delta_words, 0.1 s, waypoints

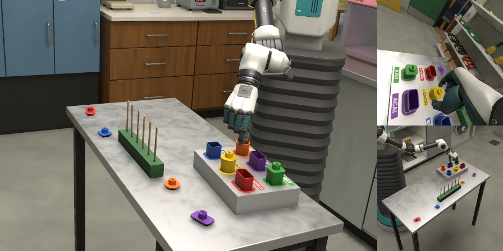R 181 498 1223, -2 100 -4, -30 -4 -95, 22, tips 15 21 125, 15 72 126, 6 43 74, -10 40 66, -21 39 60. Base. Camera 641, 3 36 93, 100 -7 0

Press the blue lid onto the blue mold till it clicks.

R right 2 tipaway 0 close 1t500501500i500499500m500500500r500500499l500500500 B489478500
